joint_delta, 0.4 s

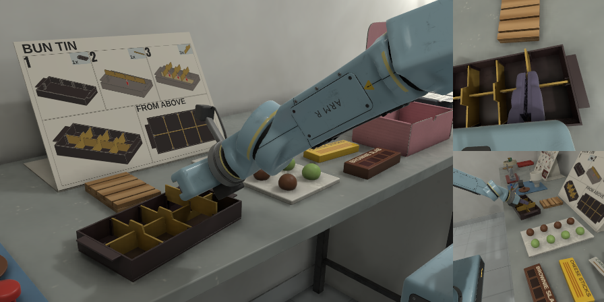R joints -99 54 -64 115 140 8 94, 468 406 64, 80 14 -59, 17 -98 1, 2. Torso joints 464. Camera -94 827 369, 71 -63 -33, -66 -75 2

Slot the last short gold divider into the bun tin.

R491531485506511525501498
